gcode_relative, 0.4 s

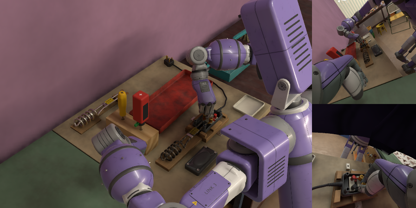R 432 -49 905, -1 1 -100, -92 39 2, 0, tips 18 36 124, 16 58 124, 7 45 63, -10 42 56. L 329 359 982, 0 0 -100, -36 93 0, 0, tips 21 -44 80, 17 -46 124, 6 -44 75, -10 -40 66. Base. Camera -335 856 1926, 58 -50 -64, -64 -77 2

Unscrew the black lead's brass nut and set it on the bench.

T1 G91 G1 X0.2 Y-0.8 Z0.3 A-0.2 B0.3 C-18.2 S1.6
T1 M100 (thumb) 2.7 -14.0 4.7
T1 M100 (index) -1.8 12.4 4.5
T1 M100 (middle) 0.0 -1.1 1.0
T1 M100 (ring) 0.0 -0.7 1.0
